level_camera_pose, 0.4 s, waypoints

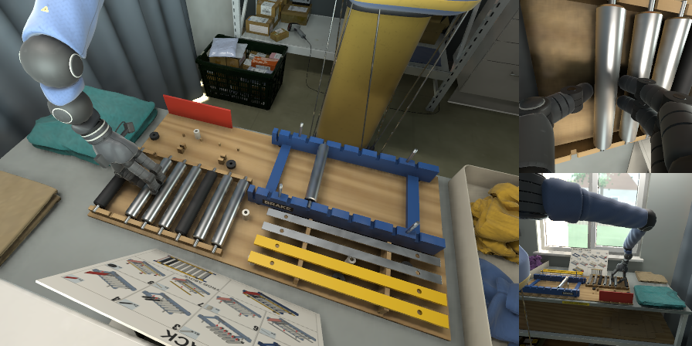R -309 612 407, 31 94 -11, 89 -33 -30, 33, tips 0 -28 177, 15 27 178, -15 28 179. Base. Camera 653, 0 81 59, 100 0 0
R423653352531594489589467470033t500500500i500500500m500500500 B500500500

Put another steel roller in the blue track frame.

R423653352531594489589467469014t500505500i500498500m500497500
